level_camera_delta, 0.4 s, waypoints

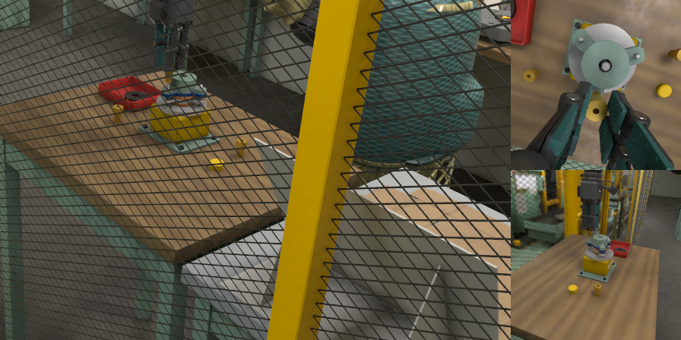R -122 534 1488, 0 100 0, 70 0 -72, 21. Camera 726, 5 46 89, 99 -12 0

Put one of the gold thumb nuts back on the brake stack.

R501502500500500500479
